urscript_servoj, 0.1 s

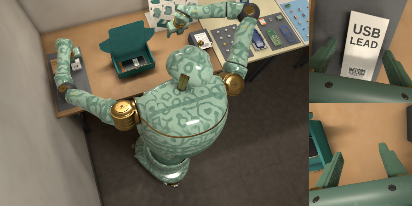R joints 132 35 -120 109 -102 78 -137, 512 -158 1002, 21 2 -98, 5 -100 -1, 60. L joints 76 49 -70 61 100 -88 39, 618 434 830, 17 0 -98, 4 -100 1, 77. Torso joints 276. Base. Camera -214 252 2046, 32 -15 -93, -32 -95 4
servoj([2.2971, 0.6084, -2.1019, 1.9049, -1.7832, 1.3686, -2.3875]) # right
rq_move(117) # right
servoj([1.3336, 0.8481, -1.2234, 1.0661, 1.7380, -1.5424, 0.6840]) # left
rq_move(75) # left
set_torso([0.276])
set_base([0.000, 0.000, 0.0000])

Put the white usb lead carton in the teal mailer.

servoj([1.3145, 0.8426, -1.2224, 1.0583, 1.7203, -1.5135, 0.6709]) # left
set_base([0.000, 0.000, 0.0004])
